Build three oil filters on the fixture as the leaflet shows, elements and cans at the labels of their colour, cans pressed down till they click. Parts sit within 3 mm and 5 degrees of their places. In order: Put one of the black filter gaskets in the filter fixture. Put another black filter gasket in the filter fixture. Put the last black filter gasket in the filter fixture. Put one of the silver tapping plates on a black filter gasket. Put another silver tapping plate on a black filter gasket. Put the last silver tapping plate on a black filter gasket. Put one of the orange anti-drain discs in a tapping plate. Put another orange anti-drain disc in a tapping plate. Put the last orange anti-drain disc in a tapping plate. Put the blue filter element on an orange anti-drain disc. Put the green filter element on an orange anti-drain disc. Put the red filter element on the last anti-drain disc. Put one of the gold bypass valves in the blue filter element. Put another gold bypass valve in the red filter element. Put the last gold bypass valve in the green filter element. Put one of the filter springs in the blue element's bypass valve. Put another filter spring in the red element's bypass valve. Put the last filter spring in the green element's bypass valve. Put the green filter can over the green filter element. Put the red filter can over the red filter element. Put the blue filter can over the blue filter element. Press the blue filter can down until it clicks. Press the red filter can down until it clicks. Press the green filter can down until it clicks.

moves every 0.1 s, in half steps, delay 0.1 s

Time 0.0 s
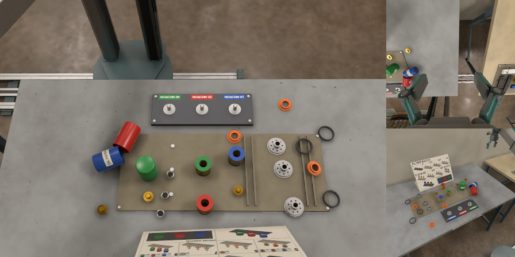C565 R355709316500600500400500501096e361659339

hold
B500504500
B500515500
B500529500
B500543500
B501554500
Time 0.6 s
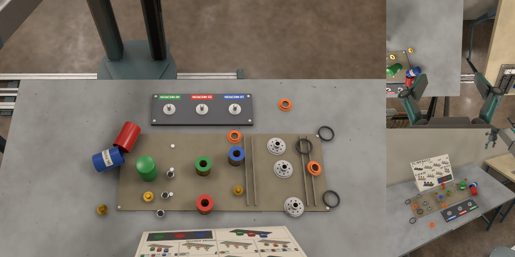C565 R362709316500600500400500501096e367659339

B501561500
B500563500
B500560500
B500553500
B500543500
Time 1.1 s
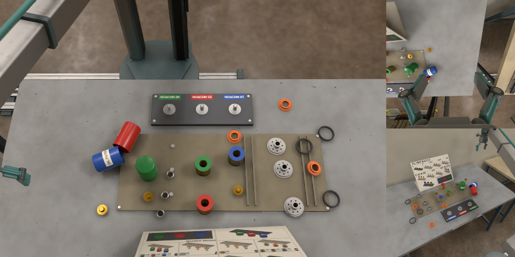C565 R394709316500600500400500501096e397659339

B501531500
B501516500
hold
hold
hold
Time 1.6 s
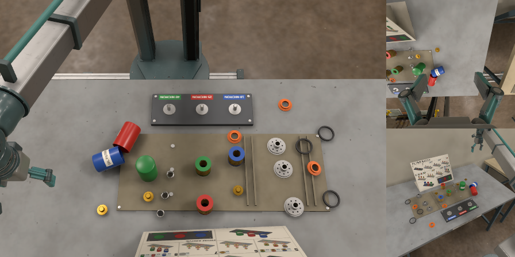C565 R405709315500600500400500501096e412659338

hold
hold
hold
hold
hold
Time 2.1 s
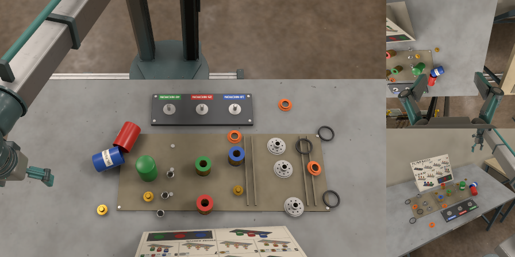C565 R405709315500600500400500501096e411659338

R502484500500500500471
R509470504
R541462511
R573470521
R604492530
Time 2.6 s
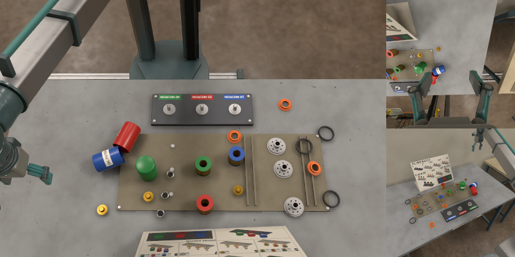C565 R408705316500600500400500501073e413655339

R617516535
R625536536
R625546536
R625548536
R625546536
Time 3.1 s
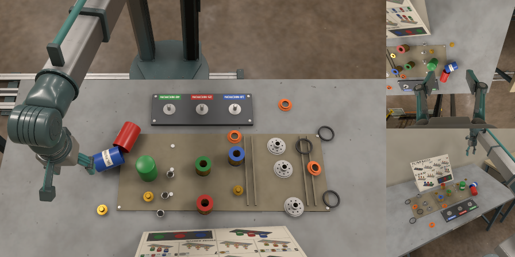C565 R433710323500600500400500501067e434658346

R625546534
R625548534
R623548536
R623548536
R625546536
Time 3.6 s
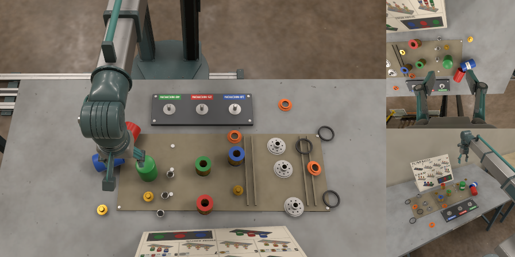C565 R460720331500600500400500501067e458667354

R625548534
R625548536
R625548536
R625546536
R625548534
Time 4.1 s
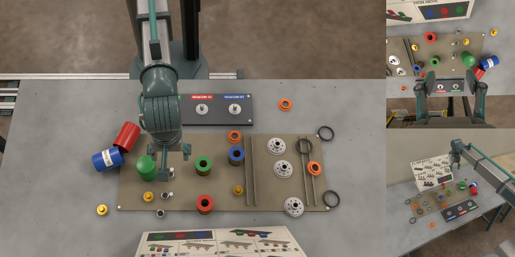C565 R486730338500600500400500501067e481676362

R623548536
R623548536
R623548536
R625548536
R625546534
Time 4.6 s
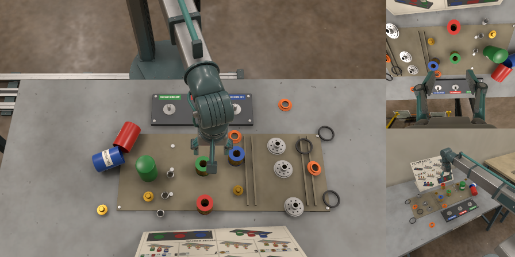C565 R512740346500600500400500501067e504686369

R625546536
R625548536
R625546536
R625548534
R624548534
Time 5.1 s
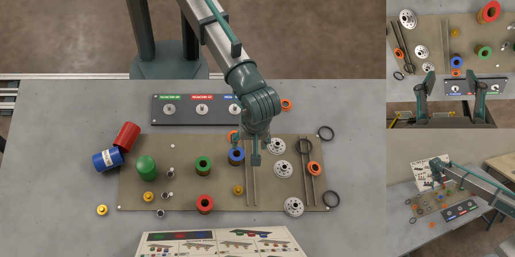C565 R539750353500600500400500501067e527694375

R623548536
R623548536
R625548536
R624550534
R620556533
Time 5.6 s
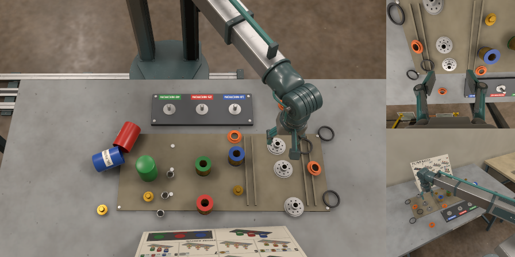C565 R565760361500600500400500501067e550703381

R611562533
R586564526
R560564518
R531552509
R514536503
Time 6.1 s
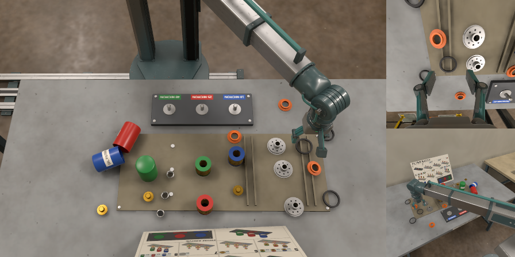C565 R585773366500600500400500501067e569714386

R504522501
R500510500
R500506500
hold
R500502500
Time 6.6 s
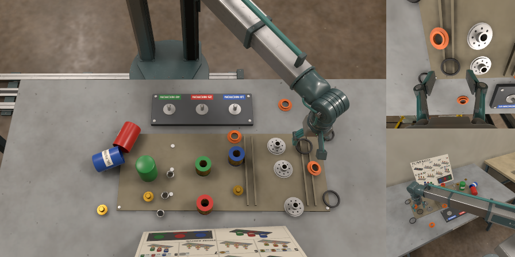C565 R586777366500600500400500501067e571719386

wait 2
R500512502
R501524504
R501538504
R502542502
R500534500
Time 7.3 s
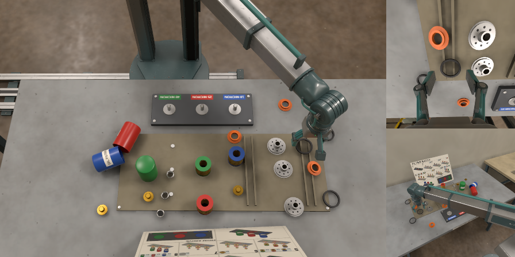C565 R586781367500600500400500501067e571722387

R500524500
R500514500
R500510500
hold
hold
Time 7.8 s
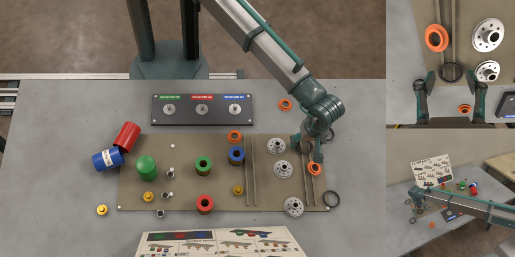C565 R586786367500600500400500501067e571727387

R500500500500500500481
hold
hold
hold
hold
hold
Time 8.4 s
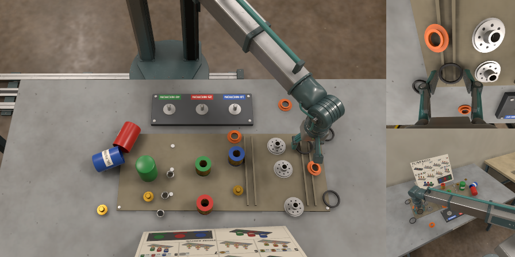C565 R586786367500600500400500501053e571727387

hold
R500502500500500500494
hold
hold
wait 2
R500486500
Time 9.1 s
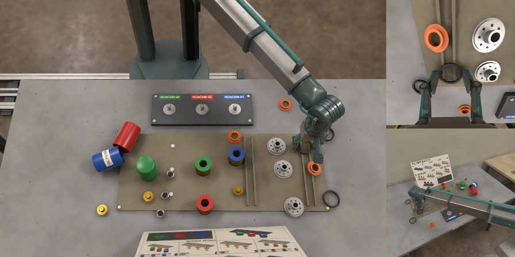C565 R586786367500600500400500501053e571727387

R495468503
R478444514
R457432527
R431436544
R411450558
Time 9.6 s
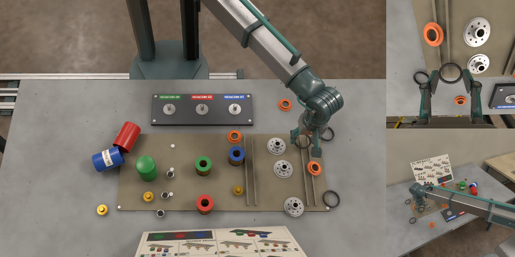C565 R582777369500600500400500501053e568720389

R397466567
R390476571
R387484573
R389488573
R388490571
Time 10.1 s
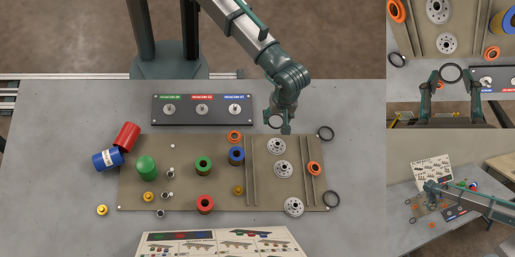C565 R560771384500600500400500501053e548713403

R390496571
R392508570
R401524566
R425540549
R452550530
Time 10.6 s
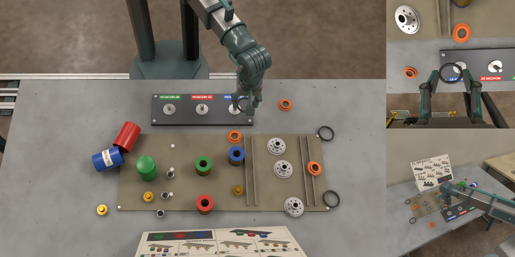C565 R537772398500600500400500501053e526713419

R478544514
R491532504
R498518502
R500510500
R500506500
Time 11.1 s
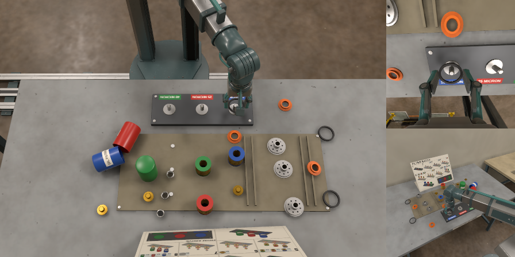C565 R533779401500600500400500501053e521720423

hold
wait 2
R498502500
R496504499
R496508499
R498512500
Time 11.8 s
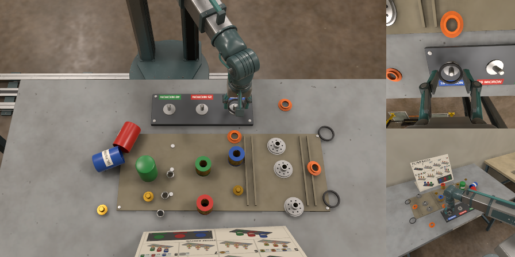C565 R533780401500600500400500501053e521721423

R500514500
R500514500
R500512500
R500512500
R500512500
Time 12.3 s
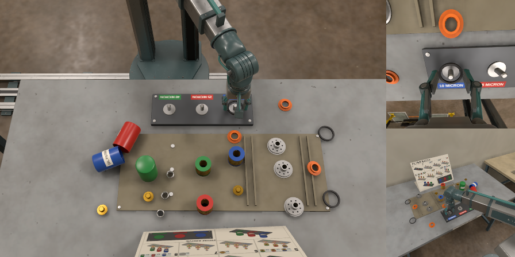C565 R532783401500600500400500501053e520723423

R500514500
R500514500
R500514500
R500510500
R500506500
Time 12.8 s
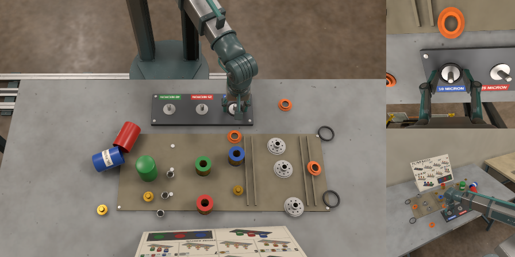C565 R532786401500600500400500501053e520725423

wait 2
R500502500
R500498500
R500494500
R500490500
R500492500500500498500
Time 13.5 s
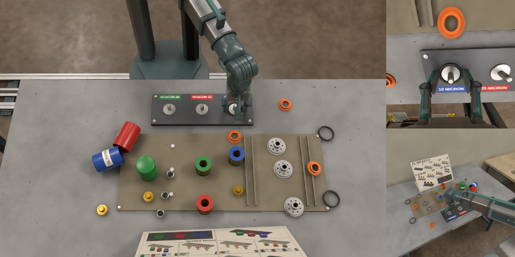C565 R532785401500600500400500501053e521725423

R500496502501500496500
R500502502
R500506502
R500508500
R500508500
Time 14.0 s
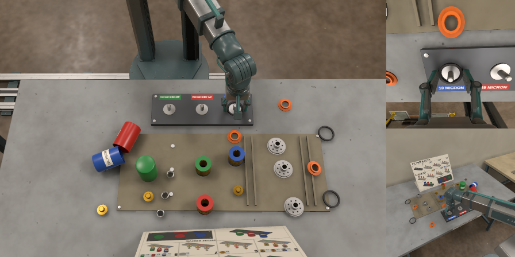C565 R532785401502600500400502501053e520725423

R500506500
hold
hold
R500504500500500500512
hold
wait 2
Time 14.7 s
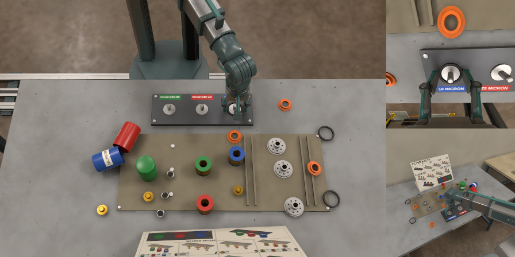C565 R532786401501600500400501501053e520726423

hold
hold
R500490500
R500476498
R515458495
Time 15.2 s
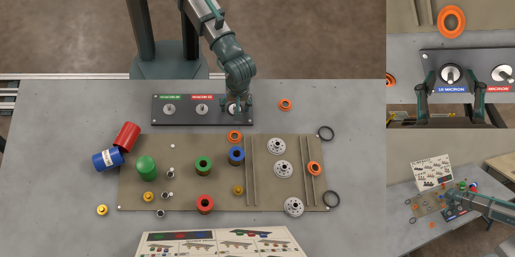C565 R532786401502600500400502501065e520726423

R541444489500500502500
R574444480499500504500
R603454470499500506500
R621472466499500506500
R627484463499500506500
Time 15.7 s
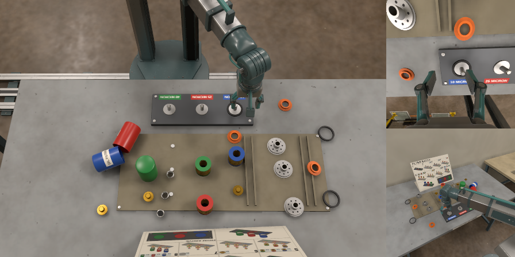C565 R542776398500600500400500501065e529717420

R629492464499500506500
R629494464499500506500
R631496464499500506500
R631496464
R630498462499500504500
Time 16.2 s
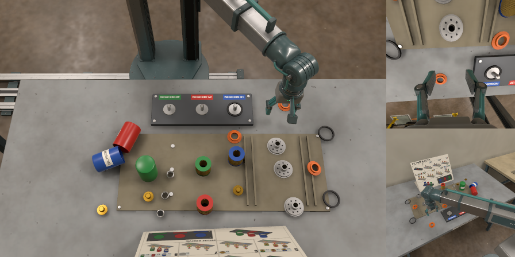C565 R569774390495600499400495501065e557716411

R629498464499500506500
R629504464499500506500
R627510463499500506500
R608524467
R578538474499500504500
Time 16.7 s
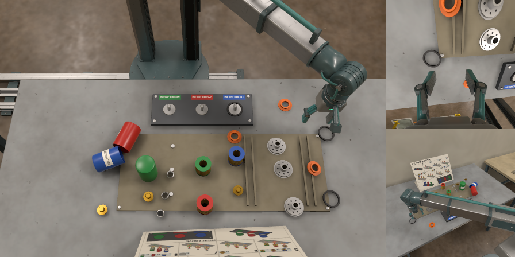C565 R597774383491600498400491501065e585716402

R544542485
R520536494
R505524497
R500514500
R498508500
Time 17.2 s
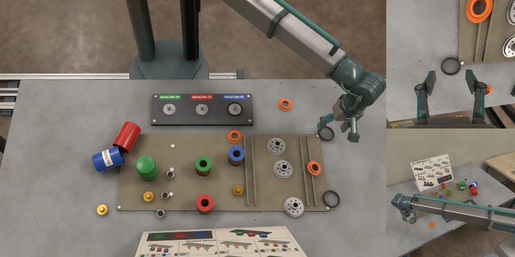C565 R607781379489599498401489501065e596723398

hold
hold
hold
R498510500
R496522499
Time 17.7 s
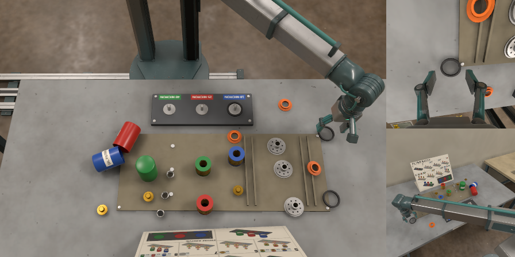C565 R607782379489599498401489501065e596724398

R496532499
R496532499
R496528499
R496520499
R498512500
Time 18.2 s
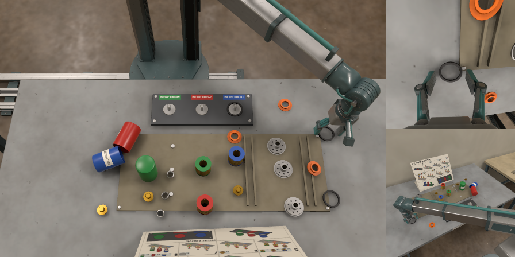C565 R606788379489599498401489501065e595728398

R500506500
R500504500
R500502500502500500483
hold
hold
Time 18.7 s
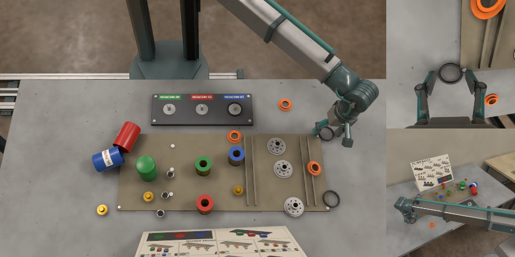C565 R606789379489599498401489501062e595730398

hold
hold
hold
R500506500500500500495
hold
hold
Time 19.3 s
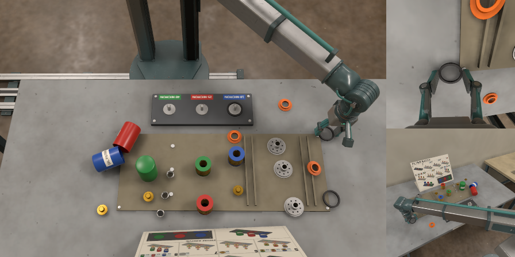C565 R606789379488599498401488501053e595730397

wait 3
R500488500
R494470501500500498500
R470446506
R442432513499500496500
R407440520
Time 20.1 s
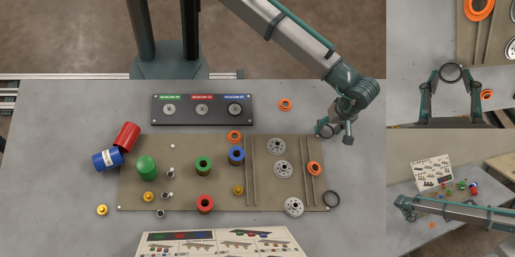C565 R604783379489599498401489501052e594726398

R384456525501500496500
R371474528501500496500
R364486529
R364490531501500496500
R362492530
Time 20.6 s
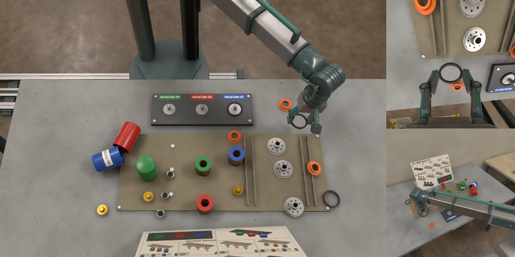C565 R579775385492600498400492501052e570718404

R362494530501500496500
R364494531
R364494531501500496500
R364492531
R362492530500500498500
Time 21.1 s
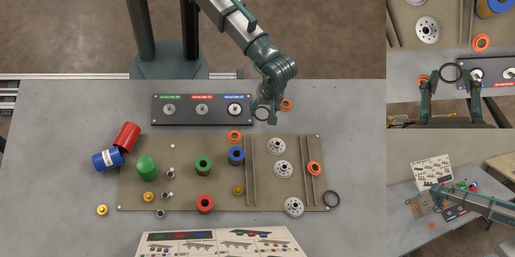C565 R550774391495600499400495501052e542716412

R362494530500500498500
R362496530501500496500
R364498529
R366508529501500496500
R373520527
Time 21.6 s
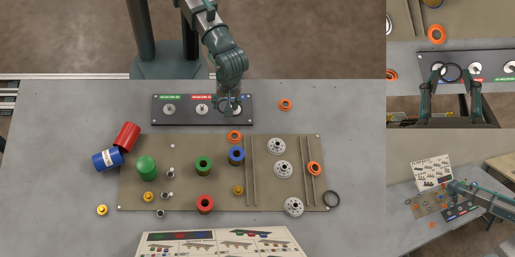C565 R521773398499600500400499501052e514715420

R405540522500500498500
R442556513
R474554506
R491542502
R498524500
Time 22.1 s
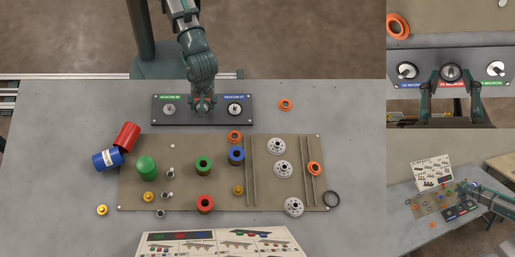C565 R505782401500600500400500501052e497721425

R500514500
hold
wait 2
R500500500
R500504500
R500506500
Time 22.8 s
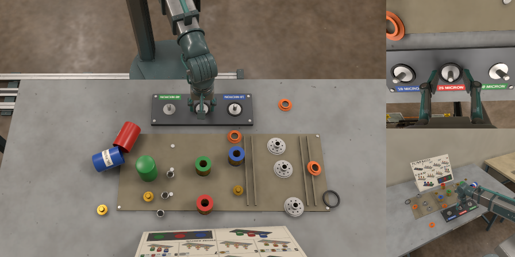C565 R505784401500600500400500501052e497724425

R500508500
R500508500
R500508500
R500508500
hold
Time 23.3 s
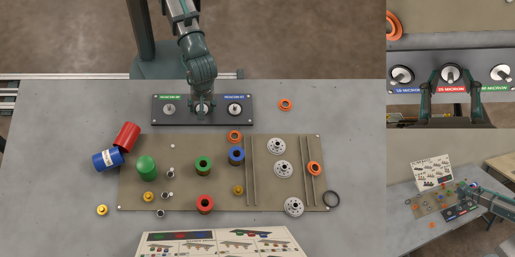C565 R505786401500600500400500501052e497725425

hold
R500500500
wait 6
R500494500
R500492500
hold
R500500502
R500504500
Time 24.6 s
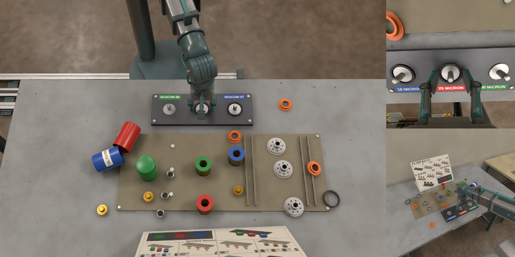C565 R505785401500600500400500501052e497724425

R500506500
R500508500
R500508500
hold
R500500500
hold
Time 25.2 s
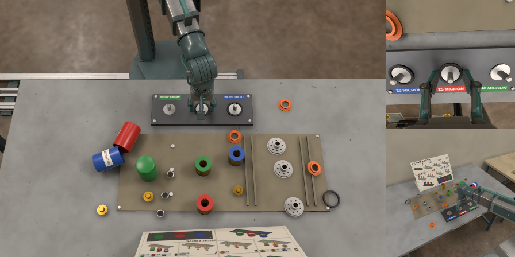C565 R505786401500600500400500501052e497725425

hold
hold
hold
hold
R500500500500500500512
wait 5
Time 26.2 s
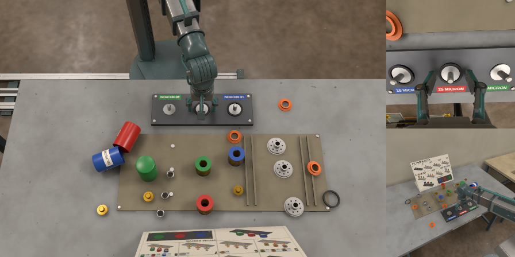C565 R505786401500600500400500501065e497725425

R500496500
R500482500500498500500
R508464494500496500500
R530446478500490502503
R554442459501482504500
R580452438501478504500
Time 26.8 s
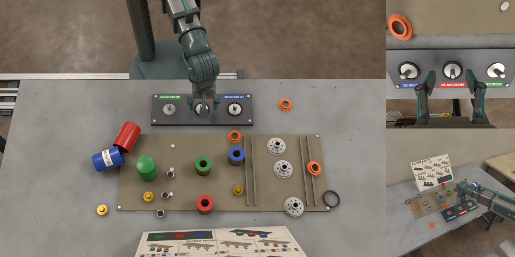C565 R507779400499600500400499497065e498721424

R595468425501476504500
R604484419501474504500
R607492417501474504500
R609498418501474504500
R609498418501476504500
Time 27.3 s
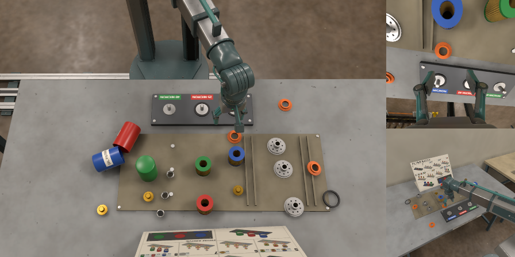C565 R527774384495600500402496479068e517716408

R609498416501476504500
R609498416501474504500
R607498416501474504500
R607498417501474504500
R607498417501474504500
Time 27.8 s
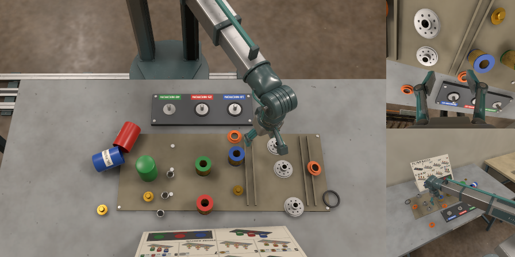C565 R550773366492600500408492461068e540716390

R609498418501474504500
R607498417503476507500
R607498417503476505500
R607498417503476505500
R607498417503474505500
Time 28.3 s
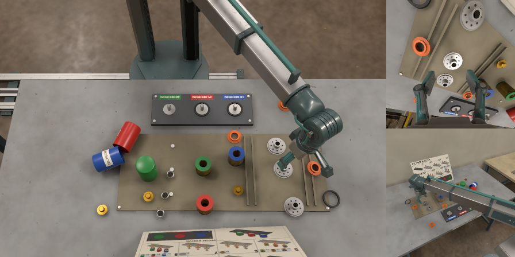C565 R573773348488599500417490445068e564716371

R609500418503474505500
R609502418503474505500
R605510417503476505500
R595520423503476505500
R571536440503480505500
